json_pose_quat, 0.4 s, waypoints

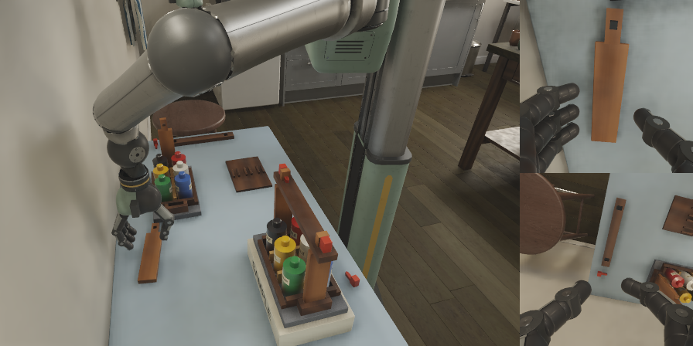R 453 -263 365, 0 0 -100, -54 84 0, 30, tips 0 -24 145, 23 100 131, 0 23 147, -23 103 129. L 497 317 67, 2 1 -100, -99 -12 -2, 54, tips 0 37 145, 23 -35 147, 0 -35 147, -23 -35 147. Base. Camera 240 915 657, 0 -82 -57, -100 0 0
{"right": {"position": [0.453, -0.263, 0.365], "rotation": [0.000, 0.280, -0.960, 0.000], "gripper": 0.030, "thumb": [0.000, -0.024, 0.145], "index": [0.023, 0.100, 0.131], "middle": [0.000, 0.023, 0.147], "ring": [-0.023, 0.103, 0.129]}, "left": {"position": [0.497, 0.317, 0.067], "rotation": [0.010, -0.750, 0.662, -0.005], "gripper": 0.054, "thumb": [0.000, 0.037, 0.145], "index": [0.023, -0.035, 0.147], "middle": [0.000, -0.035, 0.147], "ring": [-0.023, -0.035, 0.147]}, "base": [0.000, 0.000, 0.000]}

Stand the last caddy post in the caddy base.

{"right": {"index": [0.023, 0.103, 0.128], "middle": [0.000, 0.022, 0.147]}, "left": {"position": [0.499, 0.306, 0.030], "rotation": [0.012, -0.750, 0.662, -0.006], "thumb": [0.000, 0.036, 0.145], "index": [0.023, -0.035, 0.146], "middle": [0.000, -0.035, 0.146], "ring": [-0.023, -0.035, 0.146]}}
